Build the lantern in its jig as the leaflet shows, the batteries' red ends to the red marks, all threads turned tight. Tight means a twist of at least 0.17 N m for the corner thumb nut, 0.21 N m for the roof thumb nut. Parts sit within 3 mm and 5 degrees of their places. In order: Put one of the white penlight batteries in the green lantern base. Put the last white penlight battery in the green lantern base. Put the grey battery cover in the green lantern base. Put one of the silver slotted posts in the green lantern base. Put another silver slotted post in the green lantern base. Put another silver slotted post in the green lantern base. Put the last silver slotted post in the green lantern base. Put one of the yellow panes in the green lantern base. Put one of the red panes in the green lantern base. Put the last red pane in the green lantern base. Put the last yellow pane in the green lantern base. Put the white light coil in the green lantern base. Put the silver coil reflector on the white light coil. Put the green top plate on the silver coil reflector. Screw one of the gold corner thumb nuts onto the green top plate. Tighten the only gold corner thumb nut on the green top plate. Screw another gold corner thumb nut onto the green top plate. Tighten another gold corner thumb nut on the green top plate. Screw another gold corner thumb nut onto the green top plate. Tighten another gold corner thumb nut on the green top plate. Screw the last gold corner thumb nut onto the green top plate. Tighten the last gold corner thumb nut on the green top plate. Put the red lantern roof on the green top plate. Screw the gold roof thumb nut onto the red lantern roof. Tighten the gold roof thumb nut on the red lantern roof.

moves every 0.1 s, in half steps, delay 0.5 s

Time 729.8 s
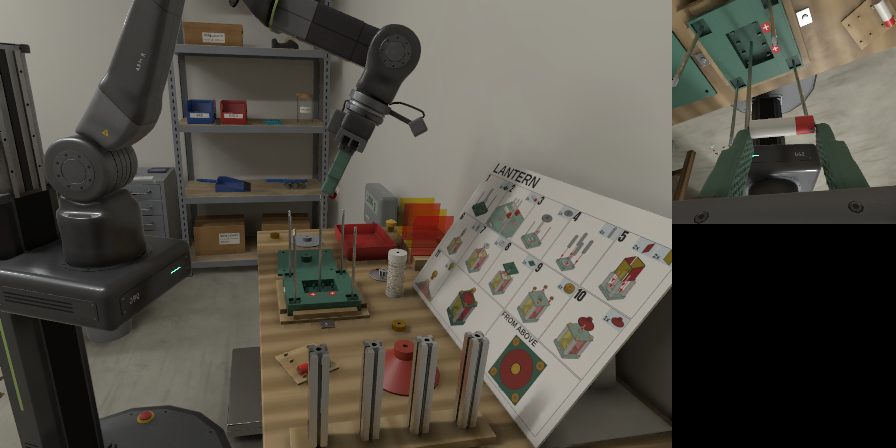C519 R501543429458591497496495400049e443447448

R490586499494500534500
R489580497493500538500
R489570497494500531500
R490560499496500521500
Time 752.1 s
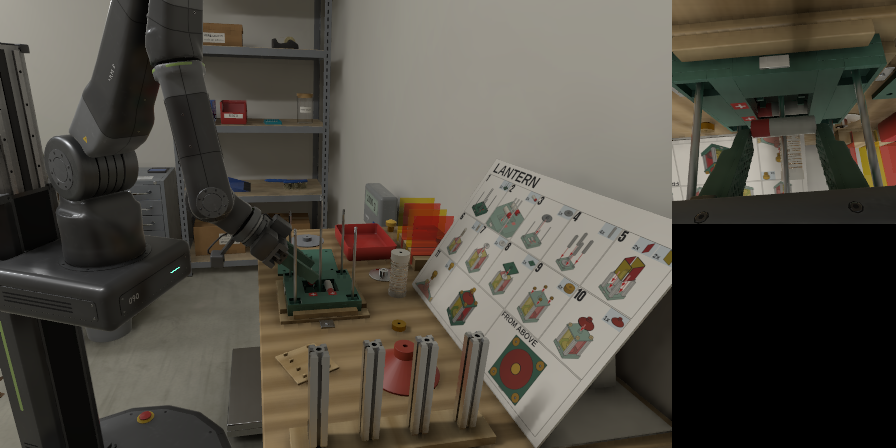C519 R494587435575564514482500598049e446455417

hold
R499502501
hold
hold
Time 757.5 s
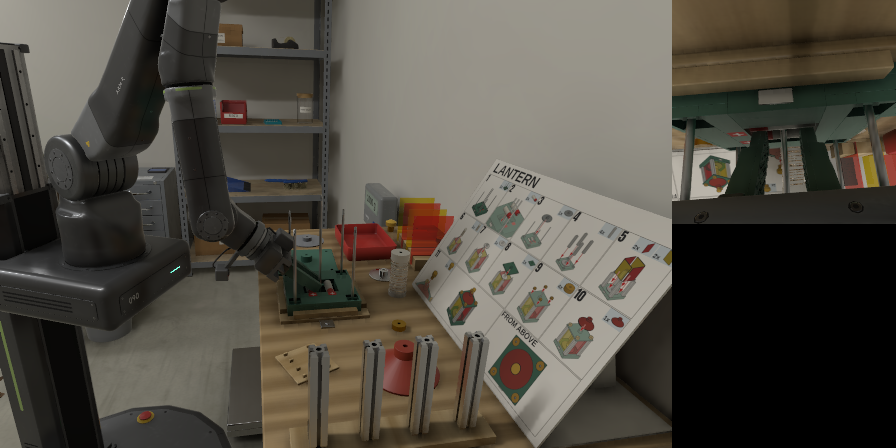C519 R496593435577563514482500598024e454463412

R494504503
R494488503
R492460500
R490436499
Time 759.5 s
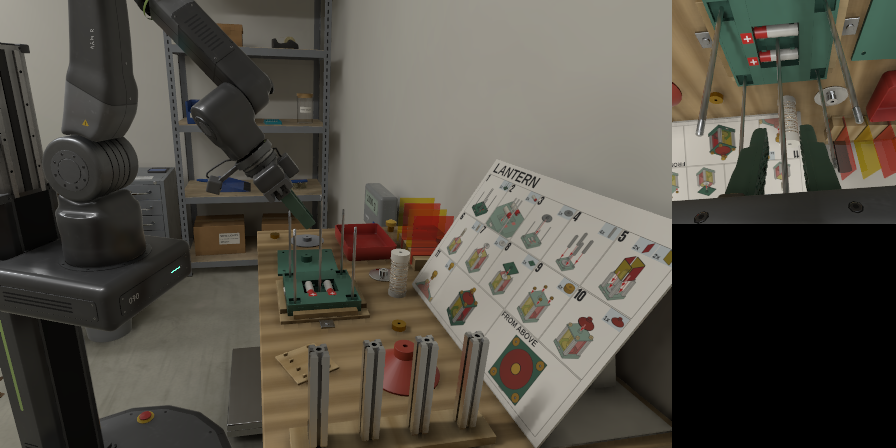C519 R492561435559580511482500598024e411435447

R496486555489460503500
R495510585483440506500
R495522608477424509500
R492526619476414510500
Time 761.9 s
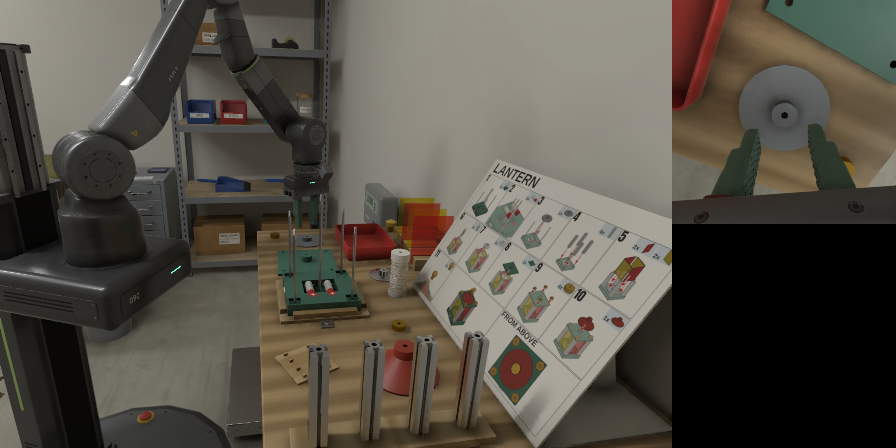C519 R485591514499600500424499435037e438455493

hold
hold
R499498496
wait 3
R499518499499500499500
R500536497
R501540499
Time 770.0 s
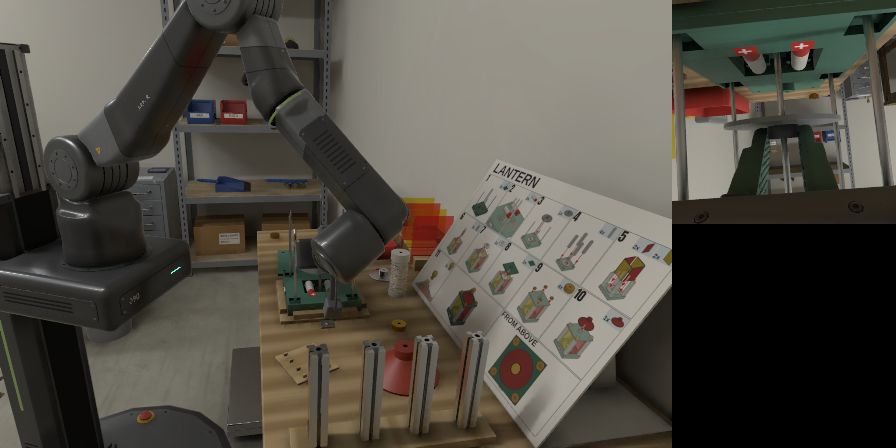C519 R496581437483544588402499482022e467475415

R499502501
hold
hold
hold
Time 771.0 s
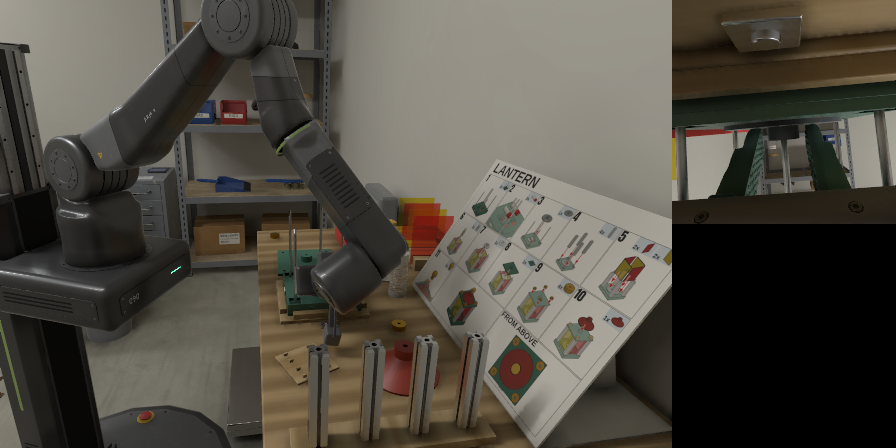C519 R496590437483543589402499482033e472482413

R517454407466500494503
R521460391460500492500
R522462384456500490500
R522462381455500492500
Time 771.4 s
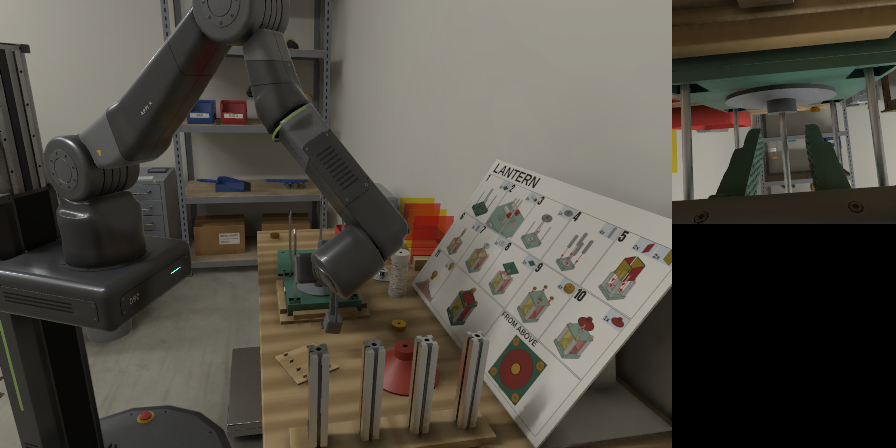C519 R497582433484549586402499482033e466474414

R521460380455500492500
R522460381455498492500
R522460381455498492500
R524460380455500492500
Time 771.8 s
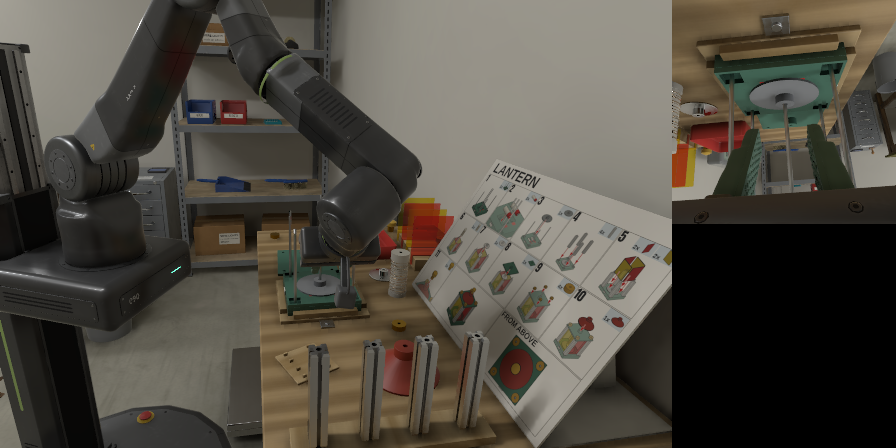C519 R501574413487569571402499482036e459467414

R524458380456500493500
R522458384456500493500
R518464400462500493500
R514474421469500494500
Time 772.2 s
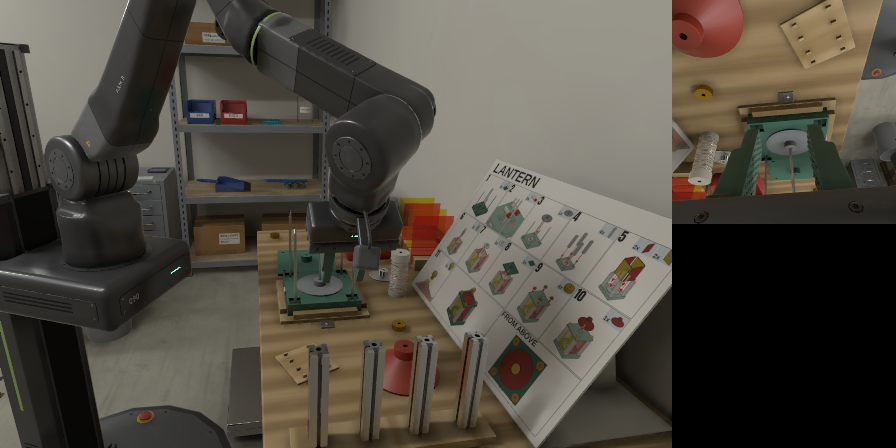C519 R506565386492589544402500482036e453462413

R510500448479498496500
R506522472489498497500
R501534490494500500500
R499534499
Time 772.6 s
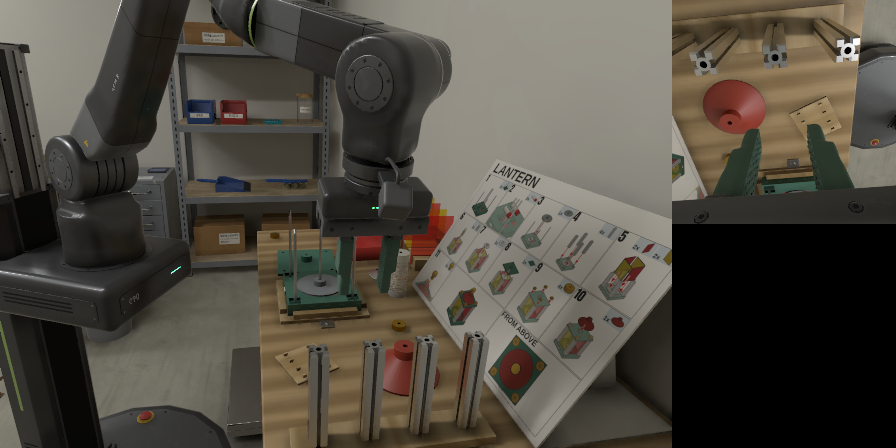C519 R511556360497599514402499483036e451461411

R497520503
hold
hold
R500498503
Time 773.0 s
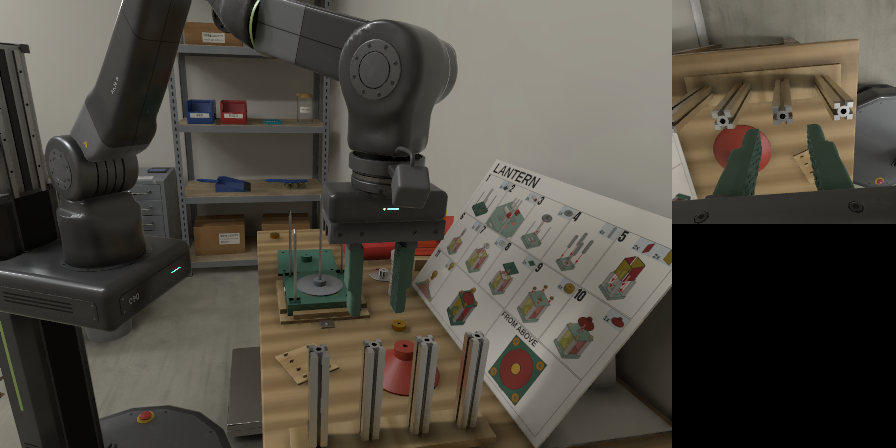C519 R513557350499600501402499482036e452463410

hold
hold
hold
hold
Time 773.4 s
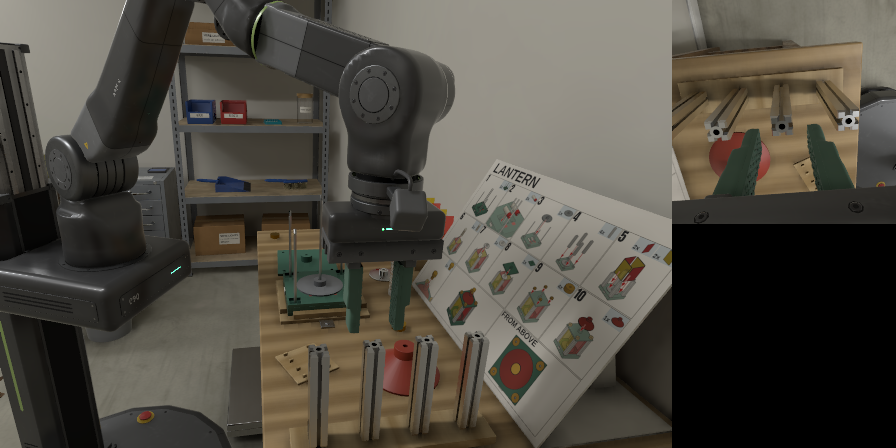C519 R513561350499600500402499482036e453464409

R499498504
R497498506
hold
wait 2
R500522500500500497500
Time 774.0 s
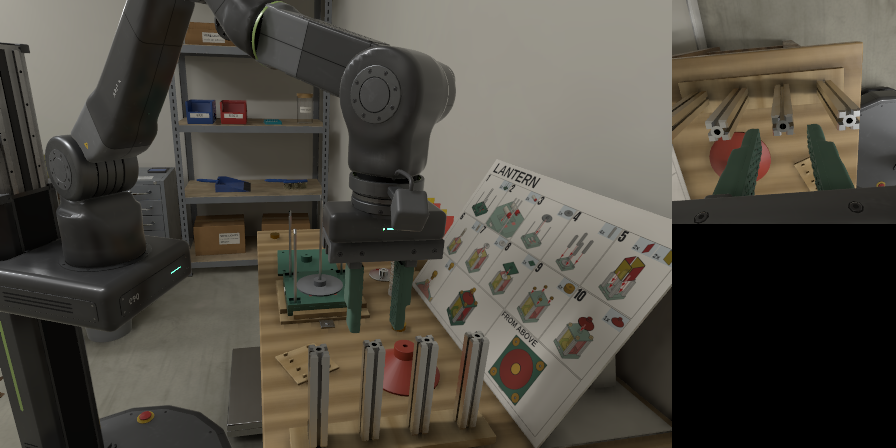C519 R513561350499600500402499482036e453464409

R501544501499498496500
R501548501
R501536501500500500475
R499522501
hold
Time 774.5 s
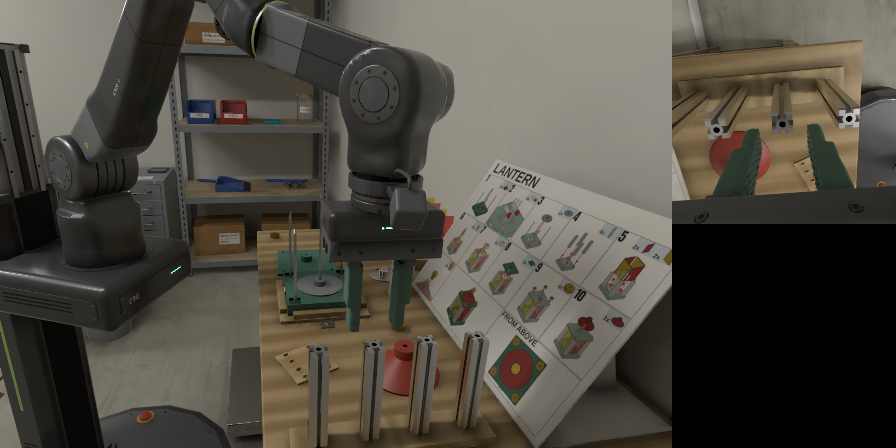C519 R513562350499600500402499482036e453464409

R497498503
hold
R499498501
hold
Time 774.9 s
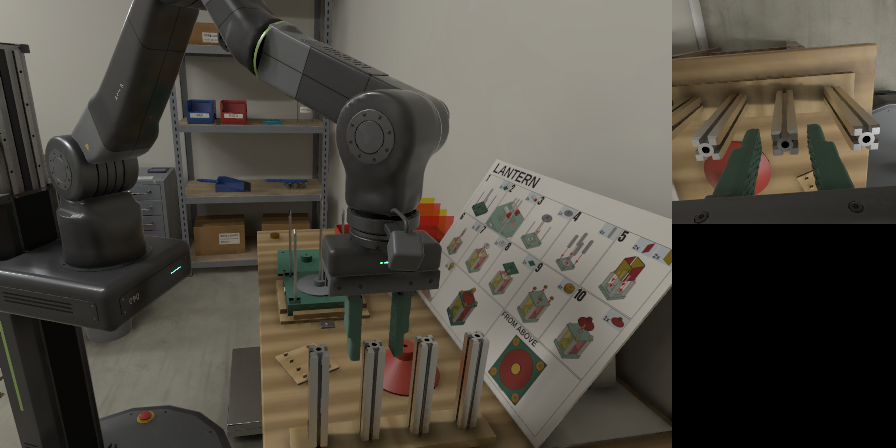C519 R514571350500600500402500482034e456467407

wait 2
R499470501
R497438503
R496404507
R494388514
R489388534
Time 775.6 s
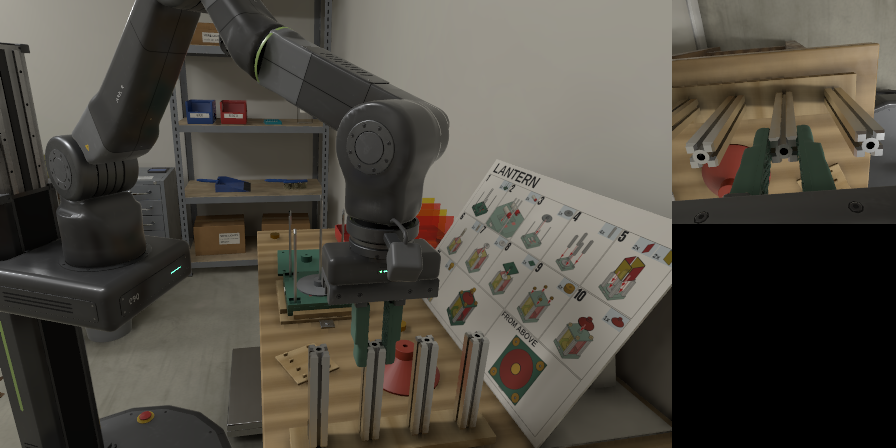C519 R514572350500600500402500482019e456467407

R480402557
R472422582
R465444601503500500500
R461462613
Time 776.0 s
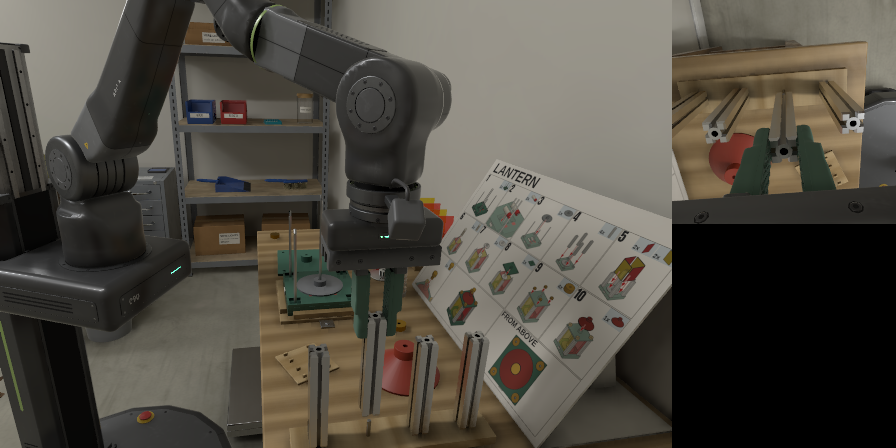C519 R513560350500600500402500482019e452463410

R459474618
R461478619501500501500
R461480619
R459480618504500501500
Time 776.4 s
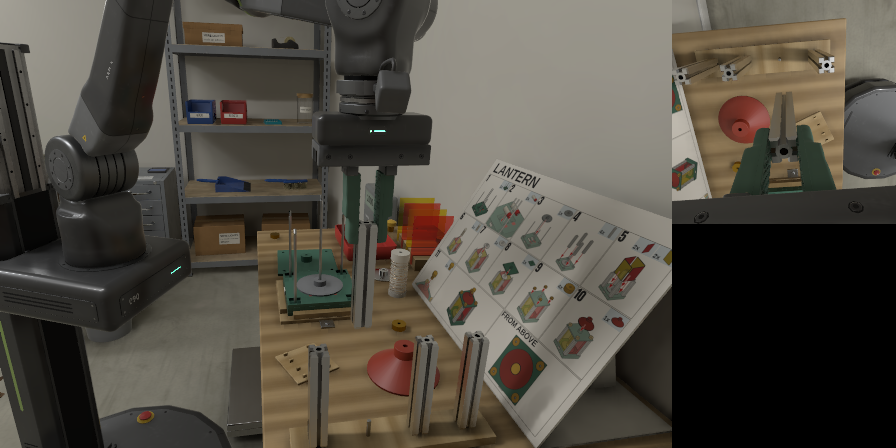C519 R510539362501600500402500482019e442452420

R459478618
R459478618
R458478619503500500500
R459478618
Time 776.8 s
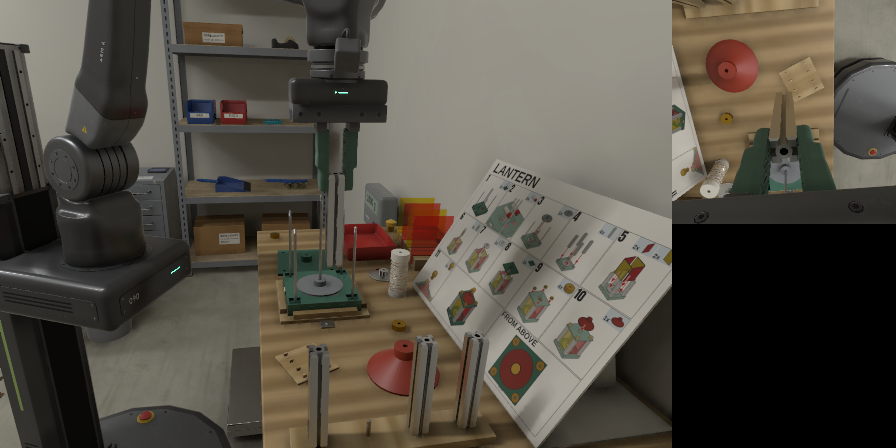C519 R501532387501600501402501482019e428441434

R462478612
R465482598504500501500
R472490579
R485510552
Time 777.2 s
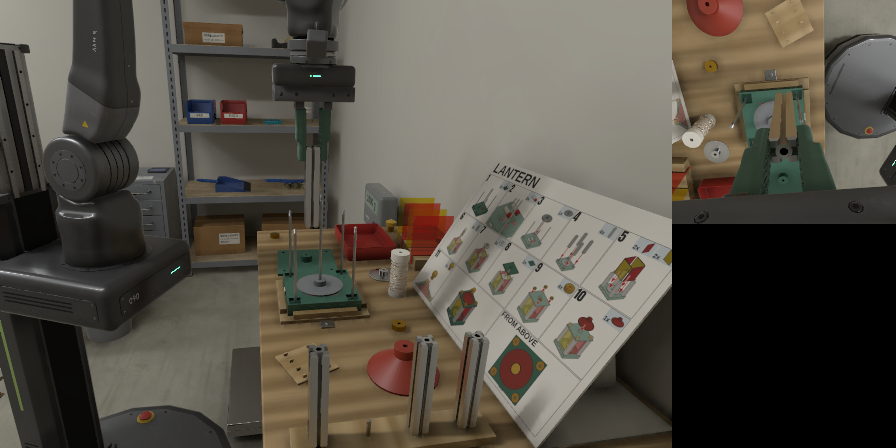C519 R493528413500600502402500482019e413435445

R493528530
R497538511
R500536503
R500522500
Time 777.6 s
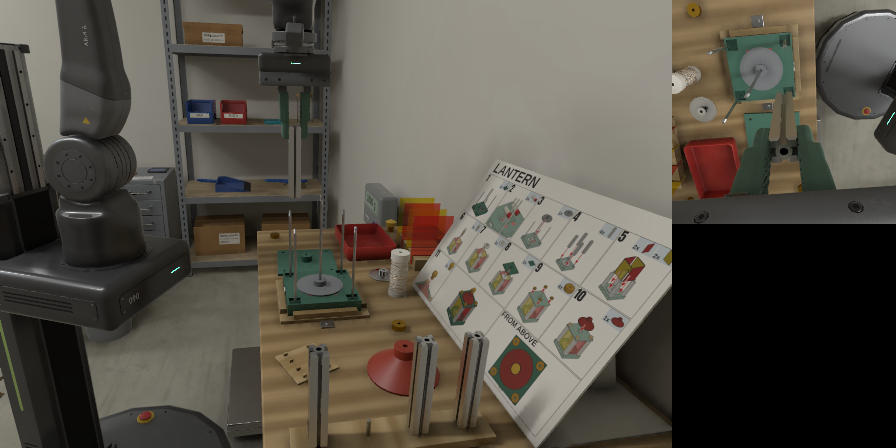C519 R484524437500600503402501482019e398433450

hold
hold
R499498499
hold
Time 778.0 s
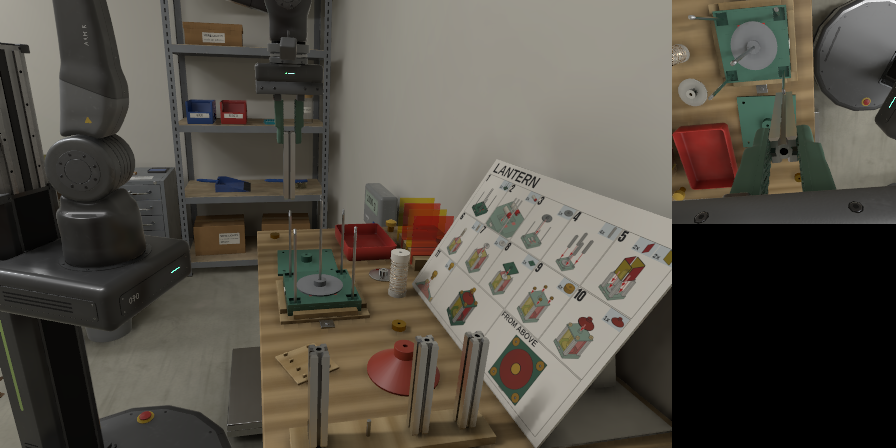C519 R482529445499600504402500482019e397433451

hold
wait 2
R499500499
R500500497
hold
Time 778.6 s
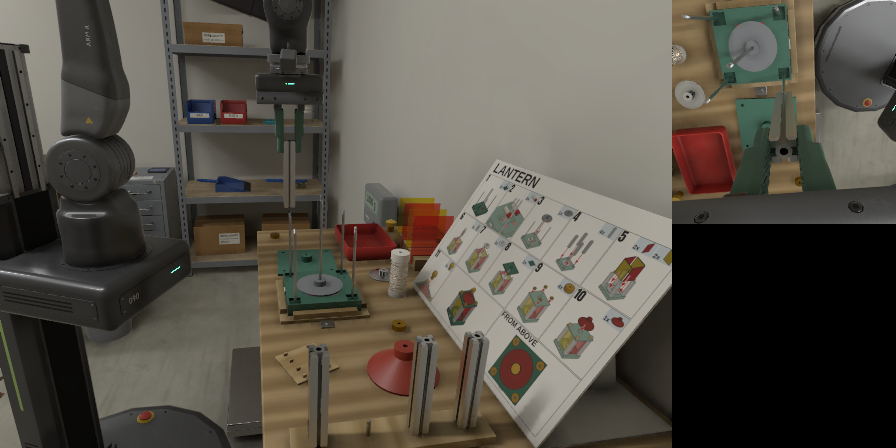C519 R482531445500600504402500482019e399433451

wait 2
R499508501
R499516501
R500518500
R500516497
R500516497
R499516499
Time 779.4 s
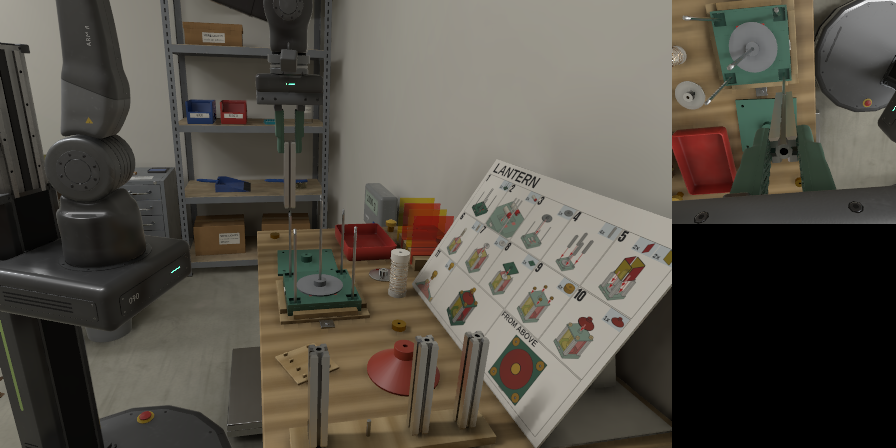C519 R482532445500600504402500482019e399433451

hold
hold
hold
R499518504496500499500
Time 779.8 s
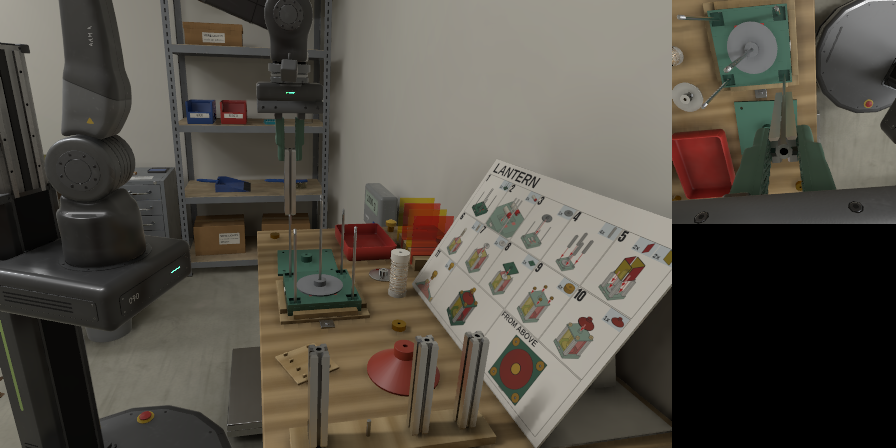C519 R482536445500600505402500482019e401433451

R497540508490502499500
R497558508
R499570504497500497500
R500580500
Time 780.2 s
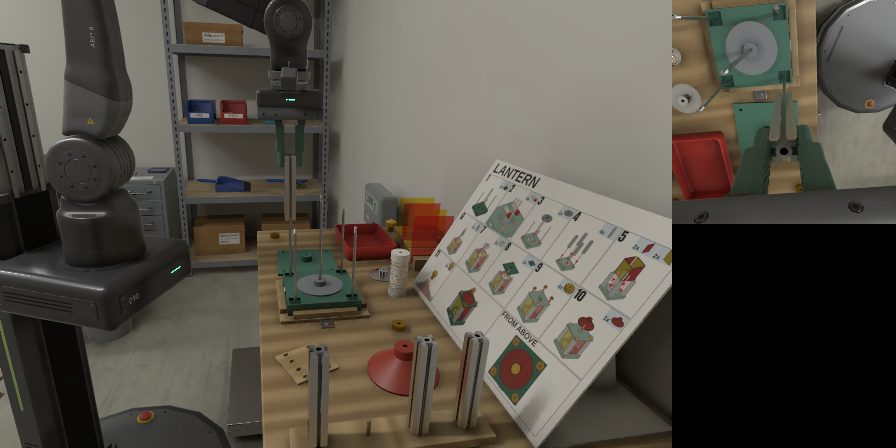C519 R482538445500600505402500482019e402433451

R500582500500500500500
R499572499
R497554500
R497534500
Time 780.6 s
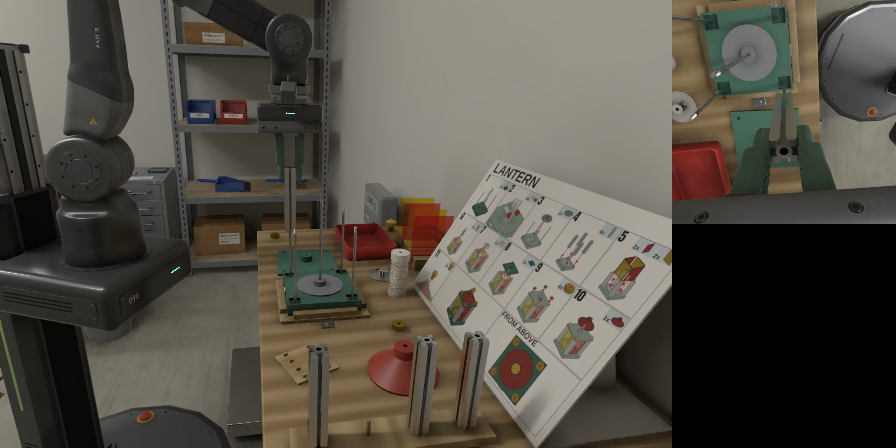C519 R482546446500600500402500482019e406434452

R497520500500500500510
R499510499
R500504500
hold
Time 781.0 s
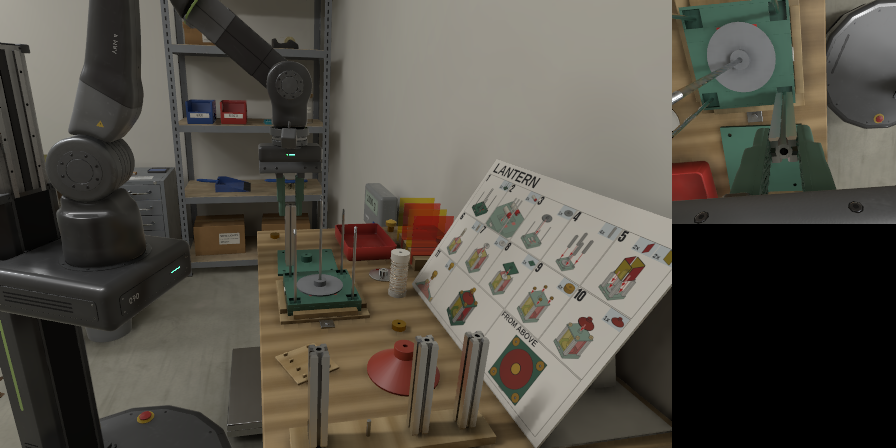C519 R482565446500600500402500482019e421438454

hold
hold
hold
hold
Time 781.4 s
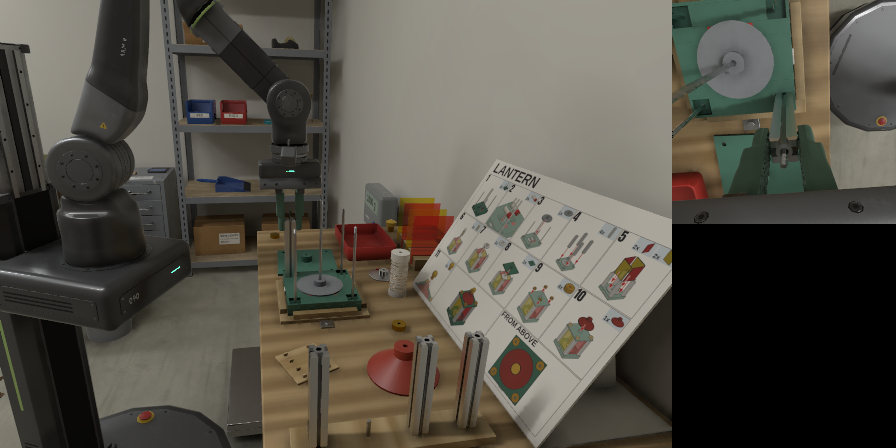C519 R482569446500600500402500482029e424438455

R499472496
R500446489500500500505
R503438472
R507446450
R512466419
R517484395
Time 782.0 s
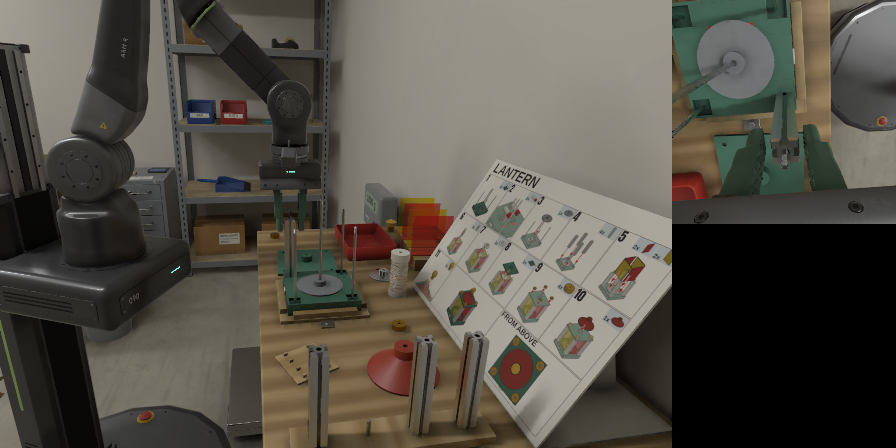C519 R482569446500600500402500482029e424439455

R519494384
R519496378
R519496375
R521496377
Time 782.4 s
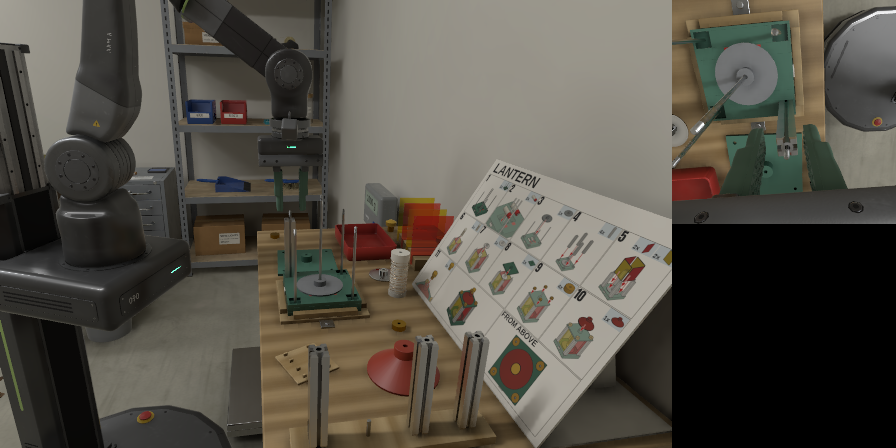C519 R483556438501600500402501482032e415436452

R519496378
R519496378
R519496378
R519496378
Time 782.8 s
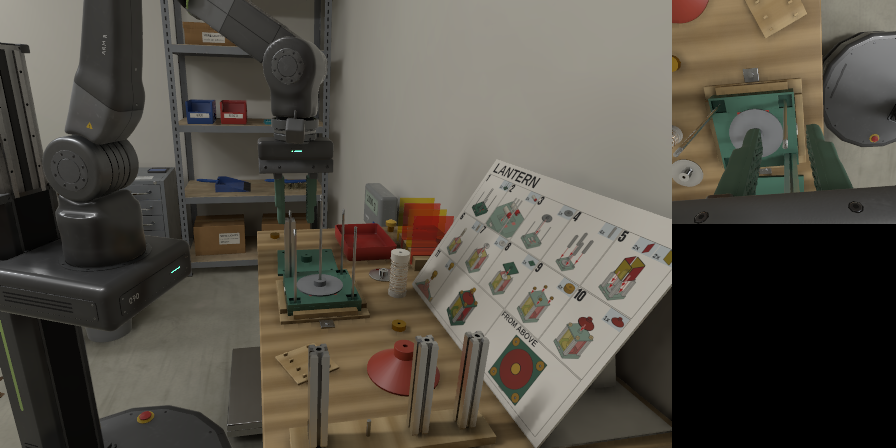C519 R488555412500600500402501482034e421438444

R518496380
R518496383
R517496398
R512498417499500501500
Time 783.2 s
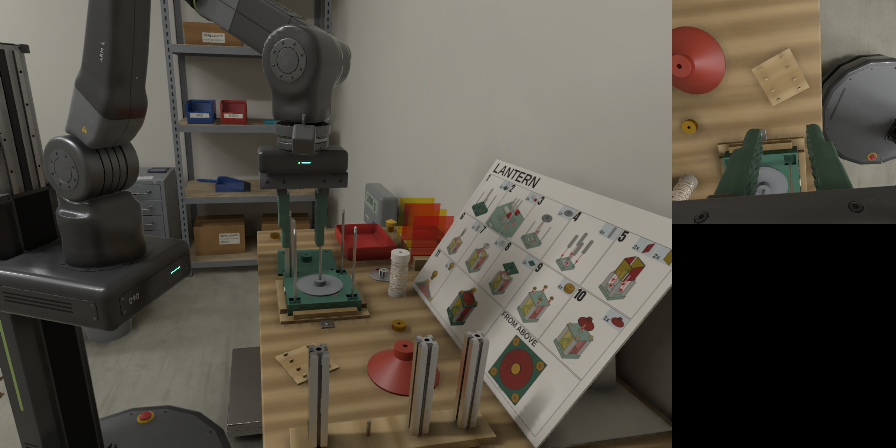C519 R492554385500600500402500482034e430442433

R508512443
R506530469
R503538489
R499534499
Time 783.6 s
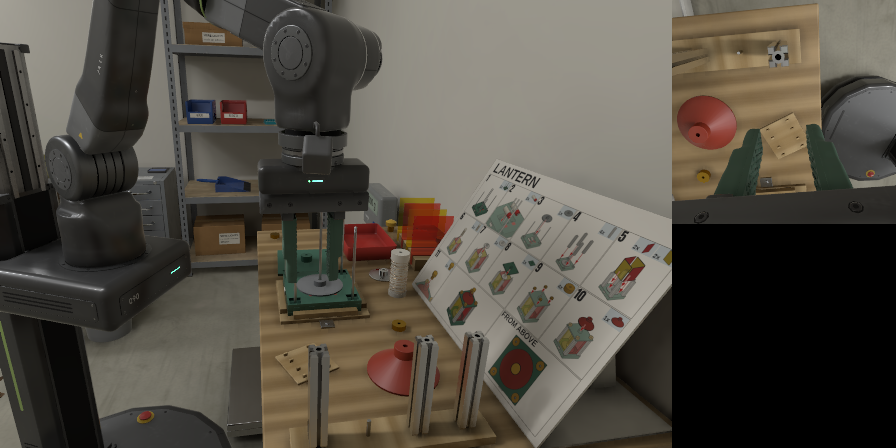C519 R497553358500600500402500482034e438450418

R497520503
hold
hold
hold
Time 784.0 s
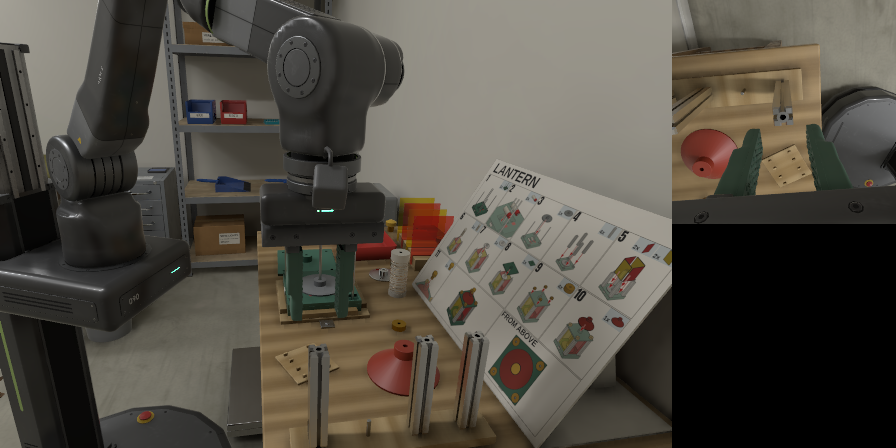C519 R499559347499600500402499482034e444457409

hold
hold
hold
R499496504
hold
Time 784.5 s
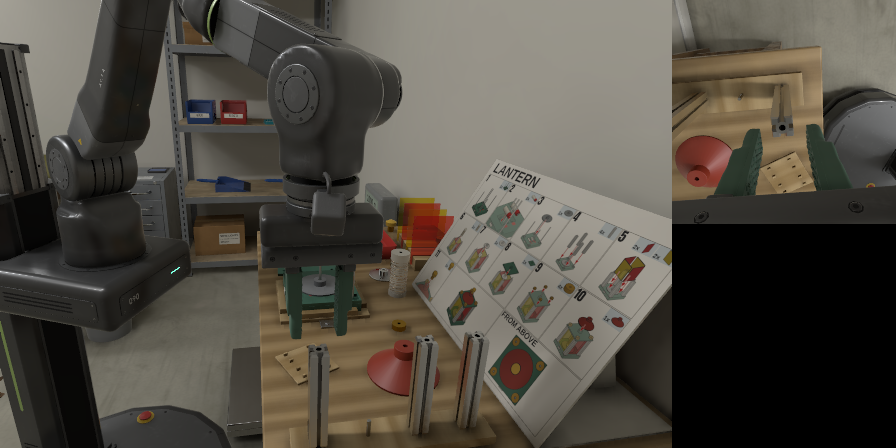C519 R499561347500600500402500482034e445458408

R499498504
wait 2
R499520501
R500542503500500497500
R500548503
R499538501500500500476
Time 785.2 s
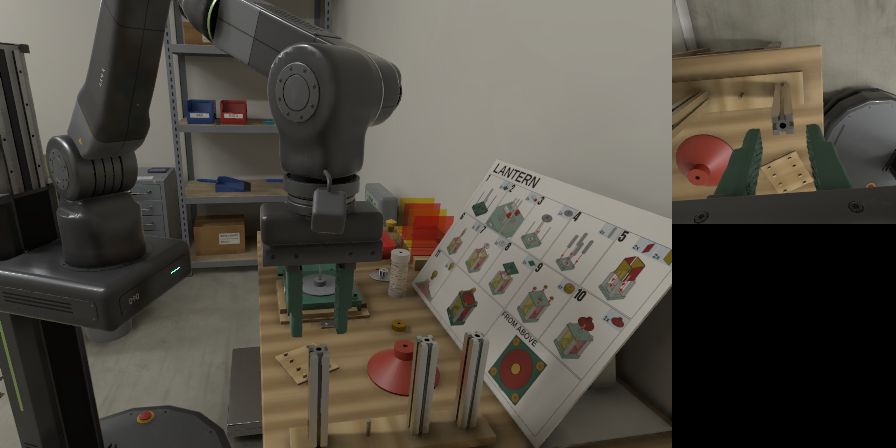C519 R499561347500600500402500482034e445458409

R499522501
R497508503
hold
hold
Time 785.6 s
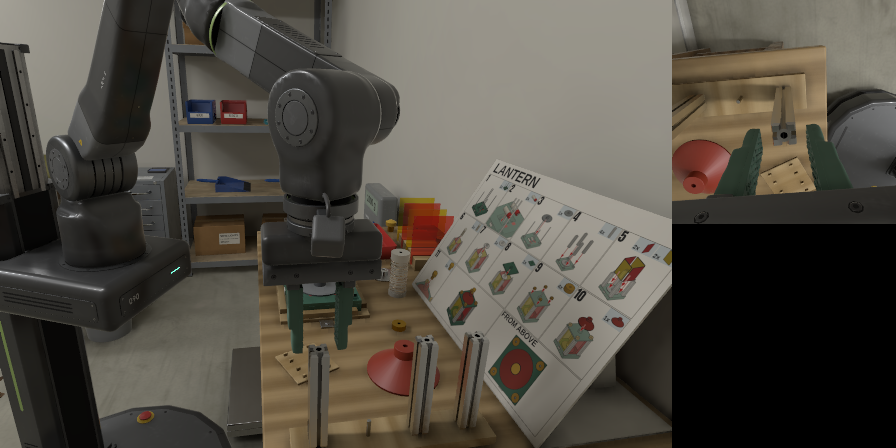C519 R499569348501600500402501482034e447460407

hold
hold
hold
R500468503
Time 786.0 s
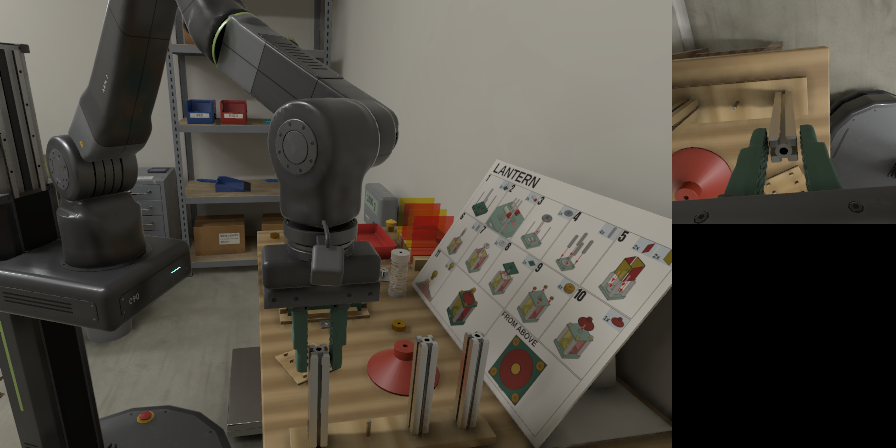C519 R499572347500600500402500482019e448462406

R500436503
R499404507
R499386516
R502386538
R503400562
R507426589
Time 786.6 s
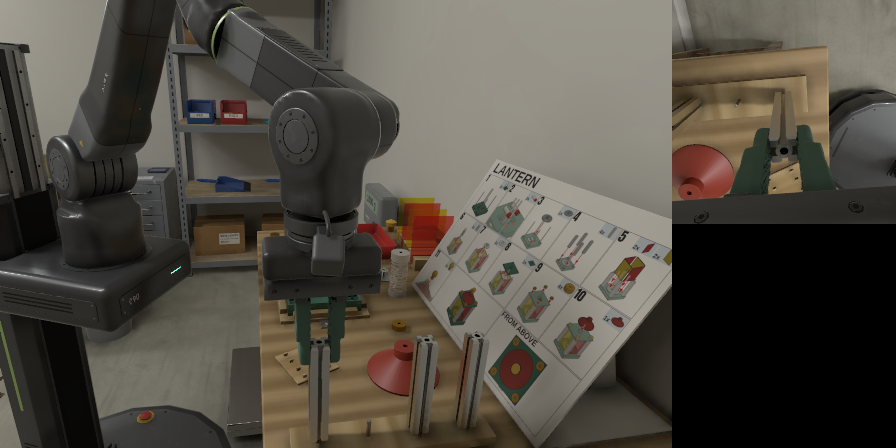C519 R499568347500600500402500482019e447461407

R509448610503500500500
R509464622
R509472624
R510476626503500500500
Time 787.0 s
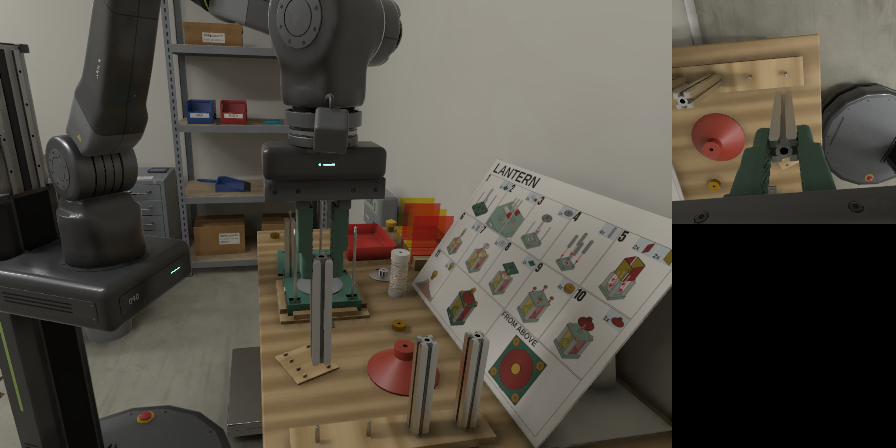C519 R499544353501600500402500482019e440452414

R510478626
R509480624
R508478626503500500500
R509478627
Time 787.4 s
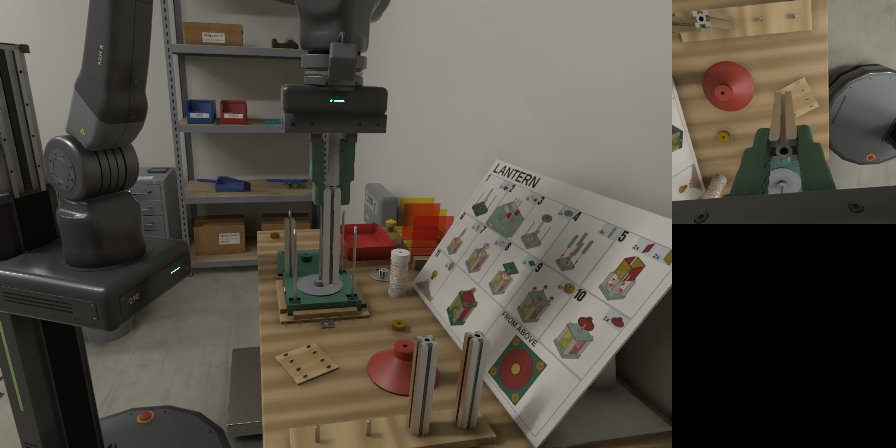C519 R501534377500600501402500482019e432444428

R510478626503500500500
R509478624
R508478620503500500500
R508480606
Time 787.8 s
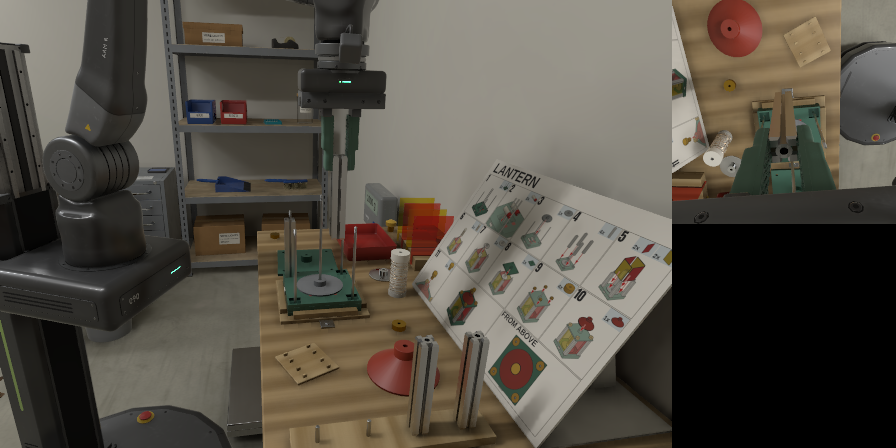C519 R504529405500600502402500482019e426439440

R507488586503500500500
R504508558
R503528531
R501538513
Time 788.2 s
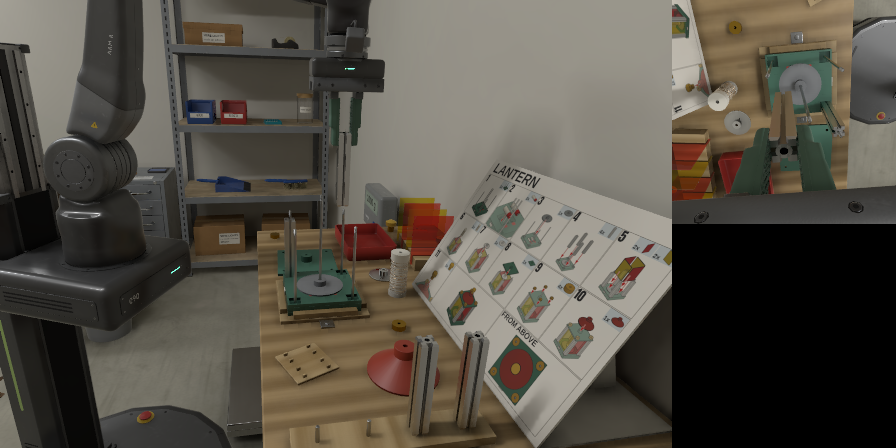C519 R506524436500600503402500482019e419437450

R499536501
R499522499
hold
hold
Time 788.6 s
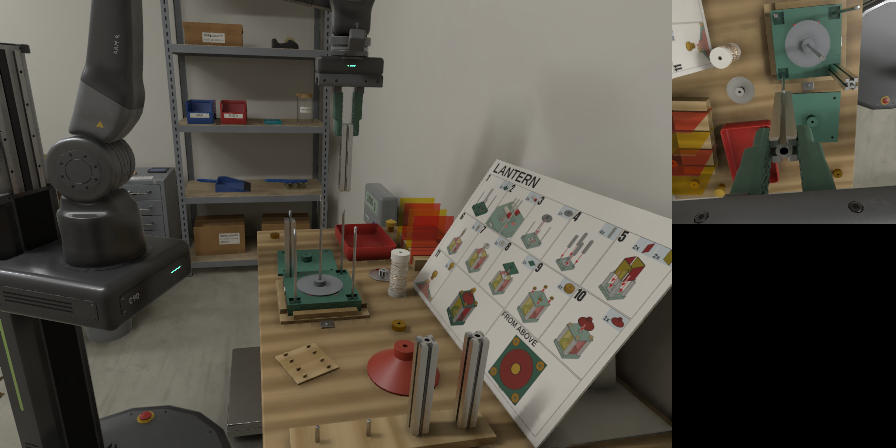C519 R507526450500600504402500482019e420437454

hold
hold
hold
hold
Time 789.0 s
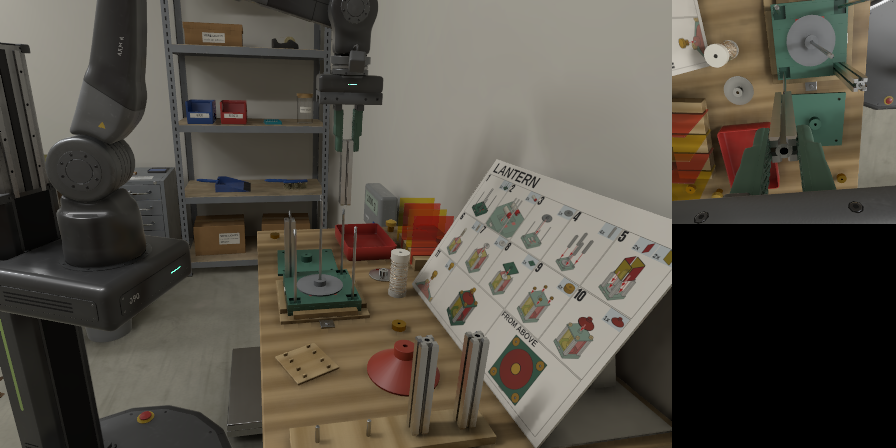C519 R508531450500600504402500482019e422438454

R497498497
hold
R497498497
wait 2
R497508500501500501500
R497518500501500504500
R499520499
R499516496
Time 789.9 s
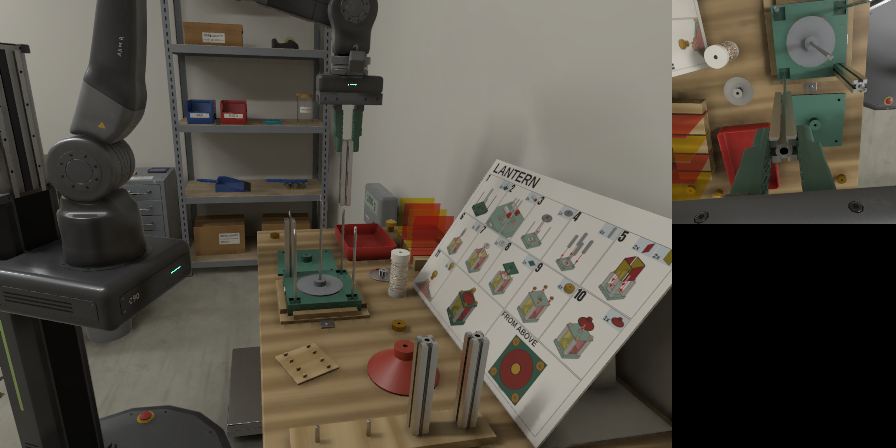C519 R508531449500600504402500482019e422438454

R497516497
R497516497
hold
hold
R497500500
